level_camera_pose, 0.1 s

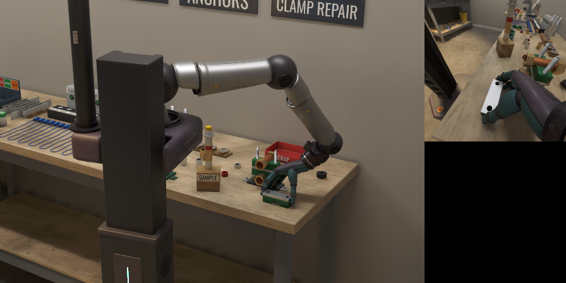R 215 944 1911, -28 87 -42, -84 0 55, 89, tips 14 -3 125, 21 101 125, 4 101 125, -12 94 121, -27 95 107. Base. Camera 969, 0 37 93, 100 0 0
R554736728472587458416500555089t500500500i500500500m500500500r500500500l500500500 B500500500

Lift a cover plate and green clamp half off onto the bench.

R554736728472587458416499555094t500497500i500503500m500504500r500505500l500503499
